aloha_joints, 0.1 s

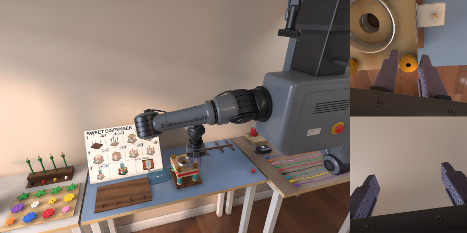R joints -10 6 1 138 -2 -20 -23, 513 -245 473, 95 6 30, 10 87 -49, 94. L joints 43 76 -71 133 -77 -25 -50, 264 329 127, 0 0 -100, -21 -98 0, 33. Torso joints 509. Base. Camera -555 608 845, 88 -19 -44, -22 -98 -2
[0.752, 1.327, -1.239, 2.324, -1.342, -0.445, -0.865, 0.35, -0.179, 0.104, 0.018, 2.407, -0.034, -0.343, -0.407, 1.00, 0.509, 0.000, 0.000, 0.000]

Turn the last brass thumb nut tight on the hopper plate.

[0.731, 1.328, -1.217, 2.324, -1.342, -0.446, -0.363, 0.35, -0.178, 0.104, 0.019, 2.407, -0.034, -0.343, -0.406, 1.00, 0.509, 0.000, 0.000, 0.000]
